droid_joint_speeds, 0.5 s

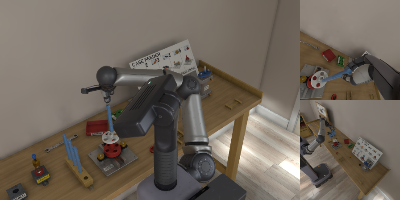R joints 137 31 77 93 -88 -99 84, 499 -84 330, 0 0 -100, 86 -50 0, 9, tips 13 28 104, 20 50 106, 5 49 106, -8 35 48. Torso joints 722. Base. Camera -403 395 1079, 63 -49 -60, -63 -78 -3

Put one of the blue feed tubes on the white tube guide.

[-0.02, 0.07, -0.04, 0.07, -0.03, 0.05, 0.01, 1.00, 0.000, 0.000, 0.000, 0.000, 0.000, 0.000, 0.000, 0.000, 0.000, 0.000, 0.000, 0.000, -0.001, 0.000, 0.000, 0.000]
